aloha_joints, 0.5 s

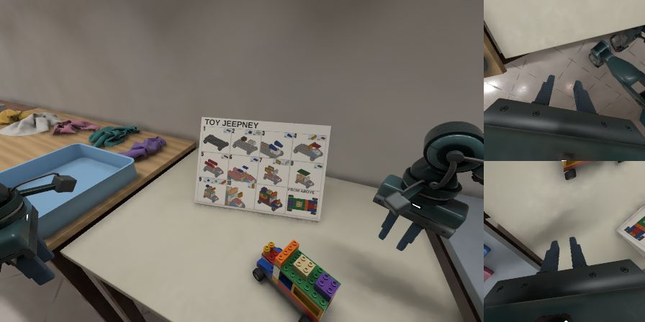R joints 91 81 -82 126 -85 97 -79, 342 -333 151, 0 0 -100, 82 58 0, 21. L joints 112 80 -105 127 97 -93 -8, 340 326 151, 0 -1 -100, -81 -58 0, 37. Torso joints 292. Base. Camera 118 -8 491, 84 -7 -53, -8 -100 0
[1.962, 1.398, -1.837, 2.214, 1.698, -1.619, -0.138, 0.34, 1.582, 1.407, -1.426, 2.199, -1.477, 1.695, -1.387, 0.19, 0.292, 0.000, 0.000, 0.000]

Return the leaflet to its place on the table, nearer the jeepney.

[1.962, 1.398, -1.837, 2.214, 1.698, -1.619, -0.137, 0.34, 1.582, 1.408, -1.426, 2.199, -1.476, 1.694, -1.387, 0.19, 0.292, -0.004, 0.033, -0.164]
